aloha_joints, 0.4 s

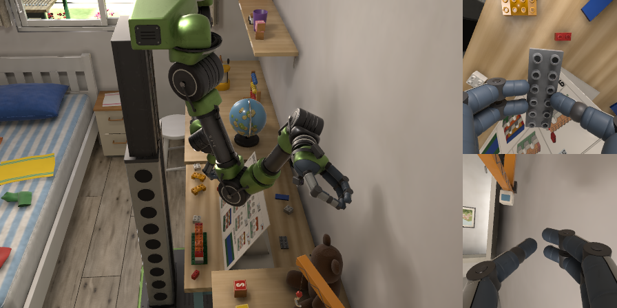R joints 35 17 137 -69 -86 -86, 384 -635 679, 41 -86 -30, 85 48 -21, 6, tips 0 -12 146, 12 11 147, -12 11 147. L joints -86 -32 115 -39 -100 -67, 163 90 151, 4 1 -100, 89 46 4, 21, tips 0 19 128, 12 -19 130, -12 -19 130. Torso joints 785. Base. Camera 73 -1266 1305, 9 79 -61, 100 -9 2
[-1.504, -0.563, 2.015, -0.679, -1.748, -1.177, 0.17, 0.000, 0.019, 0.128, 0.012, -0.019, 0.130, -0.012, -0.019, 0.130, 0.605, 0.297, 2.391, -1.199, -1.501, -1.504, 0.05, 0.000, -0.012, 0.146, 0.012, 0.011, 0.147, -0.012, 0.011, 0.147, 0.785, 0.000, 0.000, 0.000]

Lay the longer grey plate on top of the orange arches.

[-1.736, -0.273, 1.762, -0.687, -1.759, -1.225, 0.05, 0.000, 0.016, 0.127, 0.012, -0.017, 0.129, -0.012, -0.017, 0.129, 0.606, 0.296, 2.393, -1.198, -1.500, -1.505, 0.05, 0.000, -0.012, 0.146, 0.012, 0.011, 0.147, -0.012, 0.011, 0.147, 0.785, 0.000, 0.000, 0.000]
